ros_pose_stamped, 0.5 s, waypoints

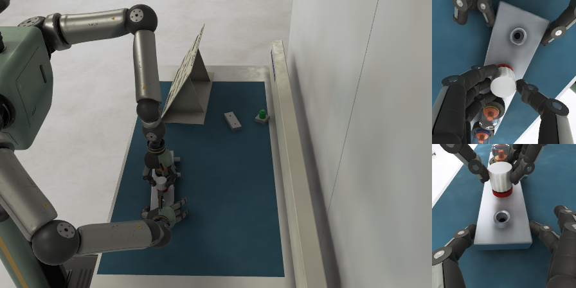R 466 -58 933, -9 86 -50, 99 11 1, 74, tips 0 -49 145, 23 79 144, 0 43 146, -23 79 144. L 455 25 980, 0 1 -100, -95 -33 0, 35, tips 0 26 145, 23 -17 145, 0 -27 147, -23 -18 145. Base. Camera 687 -1052 2095, -3 75 -66, 100 2 -1
right_pose: {position: {x: 0.4659, y: -0.0583, z: 0.9331}, orientation: {x: -0.575, y: -0.647, z: -0.336, w: 0.372}}
right_gripper: {position: 0.0739}
right_thumb: {thumb_x: 0.0000, thumb_y: -0.0486, thumb_z: 0.1452}
right_index: {index_x: 0.0230, index_y: 0.0791, index_z: 0.1444}
right_middle: {middle_x: 0.0000, middle_y: 0.0430, middle_z: 0.1462}
right_ring: {ring_x: -0.0230, ring_y: 0.0789, ring_z: 0.1443}
left_pose: {position: {x: 0.4555, y: 0.0255, z: 0.9805}, orientation: {x: -0.814, y: 0.580, z: 0.003, w: 0.003}}
left_gripper: {position: 0.0349}
left_thumb: {thumb_x: 0.0000, thumb_y: 0.0260, thumb_z: 0.1451}
left_index: {index_x: 0.0230, index_y: -0.0173, index_z: 0.1452}
left_middle: {middle_x: 0.0000, middle_y: -0.0267, middle_z: 0.1467}
left_ring: {ring_x: -0.0230, ring_y: -0.0178, ring_z: 0.1454}
base: {forward: 0.0000, left: 0.0000, turn_left: 0.000}

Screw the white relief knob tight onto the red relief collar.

right_pose: {position: {x: 0.4655, y: -0.0581, z: 0.9332}, orientation: {x: -0.573, y: -0.648, z: -0.335, w: 0.374}}
right_gripper: {position: 0.0582}
right_thumb: {thumb_x: 0.0000, thumb_y: -0.0129, thumb_z: 0.1382}
right_index: {index_x: 0.0230, index_y: 0.0786, index_z: 0.1448}
right_middle: {middle_x: 0.0000, middle_y: -0.0096, middle_z: 0.1263}
right_ring: {ring_x: -0.0230, ring_y: 0.0786, ring_z: 0.1447}
left_pose: {position: {x: 0.4560, y: 0.0255, z: 0.9780}, orientation: {x: -0.814, y: 0.581, z: 0.003, w: 0.003}}
left_gripper: {position: 0.0449}
left_thumb: {thumb_x: 0.0000, thumb_y: 0.0321, thumb_z: 0.1452}
left_index: {index_x: 0.0230, index_y: -0.0254, index_z: 0.1458}
left_middle: {middle_x: 0.0000, middle_y: -0.0324, middle_z: 0.1468}
left_ring: {ring_x: -0.0230, ring_y: -0.0258, ring_z: 0.1459}
base: {forward: -0.0002, left: -0.0001, turn_left: 0.000}
